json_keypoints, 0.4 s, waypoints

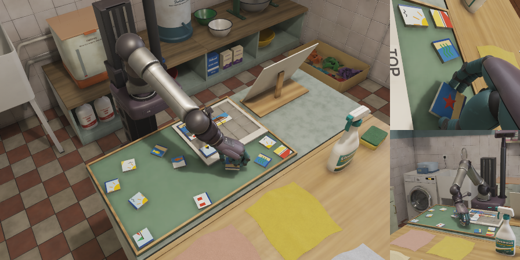R 659 50 48, 1 2 -100, 66 75 2, 45, tips 15 16 124, 23 76 125, 7 76 125, -9 40 59, -21 40 54. Base. Camera 1216 -446 950, -60 37 -70, 57 82 -5
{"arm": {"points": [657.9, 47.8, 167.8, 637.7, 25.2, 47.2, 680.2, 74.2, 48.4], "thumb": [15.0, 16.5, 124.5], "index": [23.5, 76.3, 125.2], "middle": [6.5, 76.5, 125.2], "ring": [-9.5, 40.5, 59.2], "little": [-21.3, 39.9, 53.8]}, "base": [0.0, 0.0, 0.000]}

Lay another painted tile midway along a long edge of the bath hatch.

{"arm": {"points": [589.3, 68.2, 190.7, 569.7, 62.5, 69.8, 617.6, 76.5, 71.7], "thumb": [16.2, 34.5, 121.5], "index": [22.5, 66.8, 123.5], "middle": [6.3, 67.8, 123.3], "ring": [-9.5, 40.5, 57.8], "little": [-21.3, 40.9, 51.8]}, "base": [0.1, 0.3, 0.000]}
